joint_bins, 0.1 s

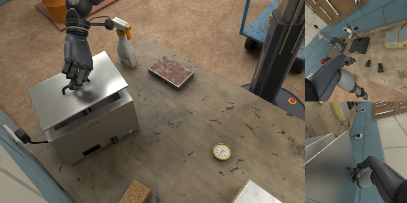R joints -11 100 -38 39 19 48 42, 378 -866 259, 36 -54 -76, 88 47 9, 0, tips 15 38 124, 24 49 125, 6 55 125, -10 43 56, -22 42 51. L joints 87 13 -74 99 52 -100 77, 542 -31 338, 0 0 -100, -100 0 0, 96, tips 15 12 123, 21 -106 124, 4 -106 125, -13 -107 122, -28 -104 102. Torso joints 861. Camera 872 -608 827, -58 -5 -81, 4 99 -9

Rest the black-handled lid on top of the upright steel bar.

134 126 124 129 132 126 121 0 128 128 128 128 128 128 128 128 128 128 128 128 128 128 128 128 128 128 128 128 128 128 255 128 128 128 128 128 128 128 128 128 128 128 128 128 128 128 128
